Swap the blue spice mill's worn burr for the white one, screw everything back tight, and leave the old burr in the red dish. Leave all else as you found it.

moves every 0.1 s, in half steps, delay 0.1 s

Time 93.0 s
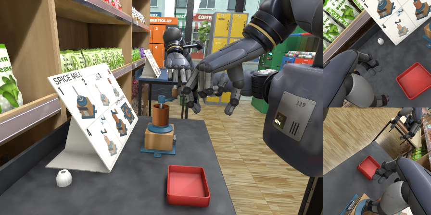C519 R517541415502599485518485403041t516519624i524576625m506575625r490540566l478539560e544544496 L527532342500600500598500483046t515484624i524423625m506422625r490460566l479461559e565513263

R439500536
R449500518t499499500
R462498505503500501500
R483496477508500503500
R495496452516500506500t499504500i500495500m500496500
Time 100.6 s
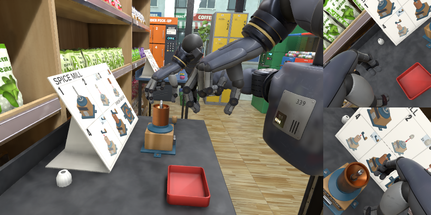C519 R502550420500600500402500481067t515506624i524587625m506588626r490540566l478539560e543538496 L526532342500600500599500483046t515484624i524423625m506422625r490460566l479461559e565512263

R497488457500536500500e468444451
R498528477500534500500e484466472
R498558492500532500500e496482491
R499566498498524501500e503488501
R500558500498512501500t500505500i500496500m500496500e505494506
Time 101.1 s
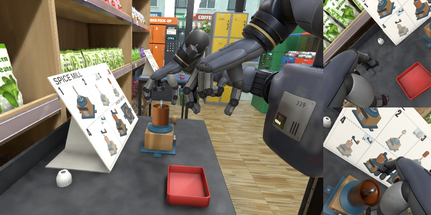C519 R501551410500600500401500514067t515506624i524587625m506588626r490540566l478539560e535525485 L527532342500600500598500483046t515484624i524423625m506422625r490460566l479461559e565513263

R501536502500504500500t500506500i500495500m500495500e504496505
R501514502t500506500i500495500m500495500e502502504
R500502500t500505500i500495500m500495500
Rt500499500i500495500m500495500
R500500500500496500500t500499500i500495500m500495500
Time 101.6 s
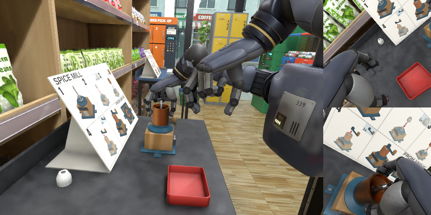C519 R501560411500600500402500519056t515511624i524582625m506582626r490540566l478539560e536525485 L527532342500600500598500483046t515484624i524423625m506422625r490460566l479461559e565513263

R500500500500490500500i501500500m500498500
R500500500500478500500t501517498i500494499m500494498r500500499l501500499
R502500499500466500500t502533494i499487498m500487496r500500497l501500497
R500500500500452500500t503544488i498480496m500481494
R500498500500436500500t501541488i498480496r500500497
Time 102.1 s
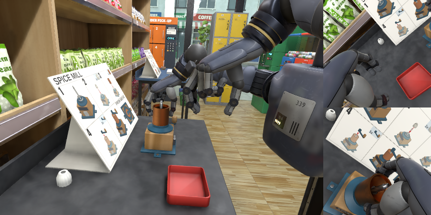C519 R501560411500600500400500504051t517513624i524579625m506578625r490540565l479539559e538526489 L527532342500600500598500483046t515484624i524423625m506422625r490460566l479461559e565513263

R501498497499418498500t500542487i498477495m500481494r500500497l501501497
R500500496497402499500t498534491i499481497m500485496l501500498e540524543
R501498497498396501500t499513499i500493500m501494499r500500501l501500500
R502498499498398501500t502500500i501500500m501500500l500500502
R502500499498410501500i500499500l500500502
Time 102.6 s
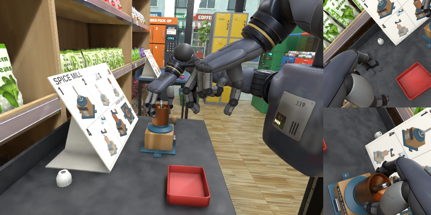C519 R501560411500600500426501433050t517514625i524580625m505578625r490540561l479539555e547532500 L526532342500600500598500483046t515484624i524423625m506422625r490460566l479461559e565513263

R502500499500424500500
R502498499500450500500t496502500i499500500m501500500r500500503l500500502
R503500501500478500500t496509500i500497500m501497500r500500502
R503500501t497517498i500493499m501494499r500501499l500500499
Rt501525495i500488498m500488497r500500497
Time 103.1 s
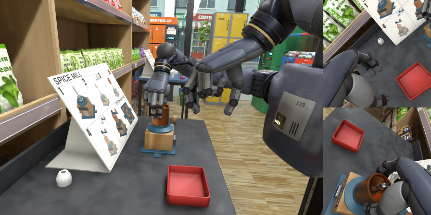C519 R501560410500600500474500403053t516513625i523581626m506580626r490540565l479539559e545536498 L526532342500600500599500483046t515484624i524423625m506422625r490460566l479461559e565513263

Rr500500498l501500498
Rt501510499i499495500m500495499r500500501l501500500
Rt500499500i499501500m500501500r500500502l500500502
Rt500497500i500503500m500503500
Rt500496500i500504500m500504500
Rt500496500i500504500m500504500
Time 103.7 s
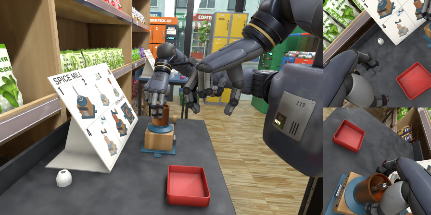C519 R501560410500600500474500403054t516512624i524582625m506581625r490540564l479539558e545536498 L526532342500600500598500483046t515484624i524423625m506422625r490460566l479461559e565513263

Rt500495500i500504500m500506500r500500501
Ri500503500l500500501
hold
Rt499499500
hold
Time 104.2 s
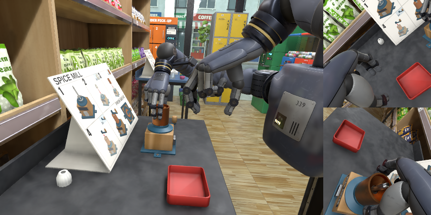C519 R501560410500600500474500403066t516506624i524587625m506588625r490540565l478539559e545536498 L526532342500600500598500483046t515484624i524423625m506422625r490460566l479461559e565513263

R487496495500510500500
R470490488500522500500e487486486
R459486480500528500500e482482482
R457482474501530502500e475478472
R459484464501530502500t501505500
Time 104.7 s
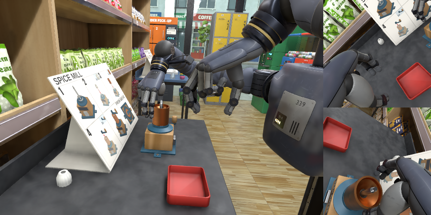C519 R495558408501600500459500409072t514501624i524587625m506588625r490540566l478539559e543534495 L527533342500600500599500483046t515484624i524423625m506422625r490460566l479461559e565513263

R466490452498532501500t503508501
R490494447498532501500t506509501
R521496450500532500500t510508501
R543498470500532500500t513503501
R555500500501532502500t513495501
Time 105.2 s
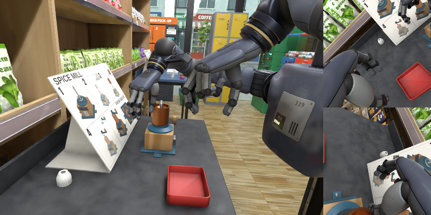C519 R491556397500600499435500424056t510517624i524587625m506588625r490540566l478539559e536530487 L526533342500600500599500483046t515484624i524423625m506422625r490460566l479461559e565513263

R547502533501532502500t509490500
R529502557500532500500t503487500
R502502565502532499500t496486500e534490539
R480502565502532499500t491489500
R458500551500530500500t489496500
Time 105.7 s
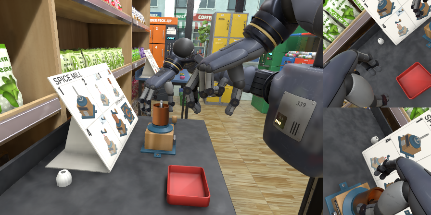C519 R498555406500600500415500447072t529501624i524587625m506588625r490540566l478539559e542527494 L527532342499600500599501483046t515484624i524423625m506422625r490460566l479461559e565513263

R443502534500530500500t488504500
R435502509500530500500t488510501
R440502478500530500500t495514500
R468500456500532500500t502512500
R500498445501532502500t507510501
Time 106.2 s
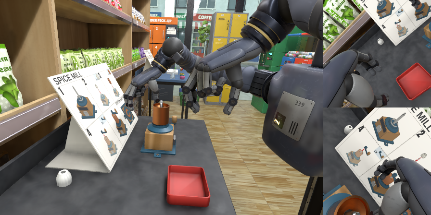C519 R485555411500600500404500472069t505503623i524587625m506588625r490540566l478539559e540526492 L526533342500600500598500483046t515484624i524423625m506422625r490460566l479461559e565513263

R534500446501532502500t512503501
R559502456502532499500t512495502
R570510489502532499500t509489501
R568516525501532502500t503499501i500498500m500498500e509488509
R549516547501532502500t499504500i500495500m500495500
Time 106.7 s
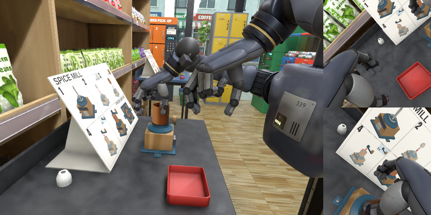C519 R498557403500600500400500504062t518510624i524587625m506588625r490540566l478539559e534521482 L527532342500600500599500483046t515484624i524423625m506422625r490460566l479461559e565513263

R529512551500530500500t497505500i500495500
R514510533499520498500t497499500i500495500m500495500r500500501
R502504514501510497500i500495500m500495500
R499502503502502499500t498505500i500498500m500498500
Rt500521497i499492499m500492498r500500498l501500498
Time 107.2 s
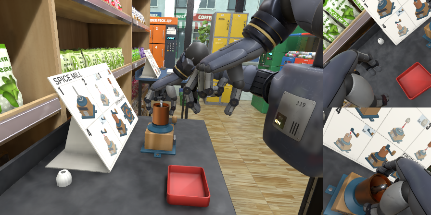C519 R501558410500600500402500520055t516511625i524580625m506581625r490540566l478539559e536522485 L527532342500600500599500483046t515484624i524423625m506422625r490460566l479461559e565513263

Rt502536491i499485498m500486496r500500497
Rt502539489i498483497m500484495l501500497
Rt501535491m500484496r500500497
Rt500528494i499486498m500487497r500500497l501500497
Rt499521496i499490499m500491498
R497500504500480500500t499514498i500494499m500495499r500500497l500500498
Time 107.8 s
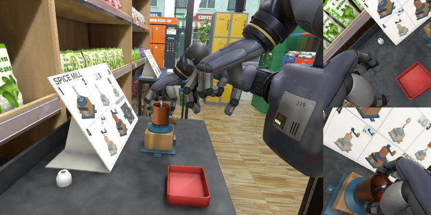C519 R502558410500600500402500519050t517514625i524579625m506580625r490540562l479539555e536522485 L527532342500600500599500483046t515484624i524423625m506422625r490460566l479461559e565513263

R496500502500452500500t499510499i499495500m500496500l500500498
R499500503500424500500t499508499i500497500m500498500r500500497l500500498
R499500503499404498500t499508499r499501498l500501499
R499500503497394499500t499511499i500496500m500496500e547528553
R498500501498396501500t499515498i499493499m500493499l500501499
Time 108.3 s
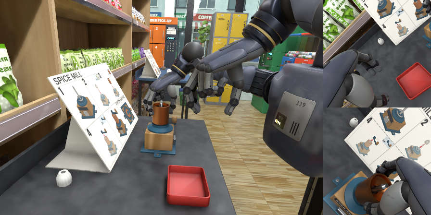C519 R502558410501600501405501469052t517513624i524580625m506580625r490540558l479539553e543527495 L527532342500600500598500483046t515484624i524423625m506422625r490460566l479461559e565513263

R498498501498398501500t499519497i499491499m500491498r500501499l500501499
R498500501498398501500t499518497
R498500501498404501500t500516498m500492498r500501499l500501499
R498498501497416499500i499492499r500501499
R498496501497434499500t500515498i499493499m500493499
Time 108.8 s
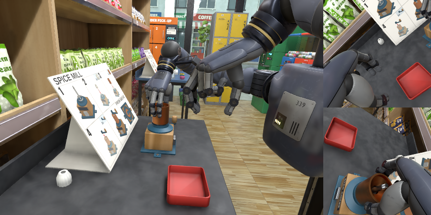C519 R502558410500600501476501403051t516514624i524580625m506580625r490542557l478541552e544534497 L527532342500600500599500483046t515484624i524423625m506422625r490460566l479461559e565513263

R498494501498454501500t500514498r500501499
R500484500500470500500
R500462500500482500500e485482483
R500442500500490500500t501513499e488466484 L498500505500502500500
R501426497m500493499 L494502520500504500500
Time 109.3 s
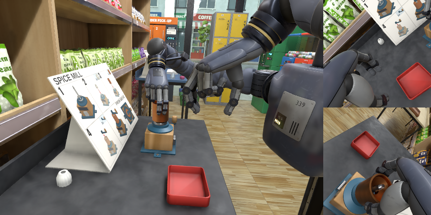C519 R501555411500600500509500400051t516514624i524580625m506580625r490543556l478542551e540534493 L526532342500600500598500483046t515484624i524423625m506422625r490460566l479461559e565512263

R502420499 L485506543500508500500
R502416504 L475508569500514500500
R502422519500508500500 L469512588500518500500
R505430544500520500500 L466512596500518500500e442488568
R511446570500532500500 L466512600500520500500e446488572
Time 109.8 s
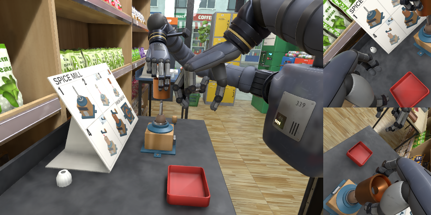C519 R502532413500600500507500400051t516513625i524579625m506580626r490543556l478542551e540523491 L520535358500600500596500471046t515484624i524423625m506422625r490460566l479461559e551510277

R516466585500538500500 L467510602501520502500
R515486592500538500500e566502564 L466510600501520502500
R514504593500538500500e573512565 L465512599501520502500
R514514595500538500500e575518559 L465514599503520501500
R515518597502538499500e577524554 L465512599503520501500
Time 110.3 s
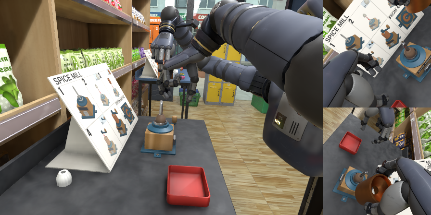C519 R505527434500600500475500403051t516513625i524579625m506580626r490543556l478542551e554523504 L512538383500600499590500456046t515484624i524423625m506422625r490460566l479461559e541509294

R517518596502538499500e578520547 L466510596501518502500
R516518594500536500500t502514498 L470510585500516500500
R514516584500532500500 L475508569500514500500
R510510562500524500500 L482504546501510502500
R506506537502516499500 L489502523503506501500
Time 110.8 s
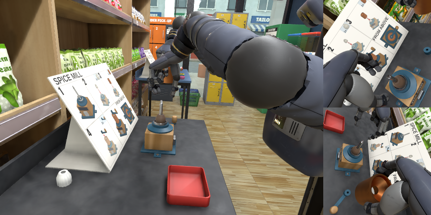C519 R509532462500600500442500419051t517514625i524580625m506580626r490543556l478542551e576530517 L503541409501600499581499441046t515484624i524423625m506422625r490460566l479461559e533511317

L496502506503502501500
L500500500
R501498497
hold
L500510500
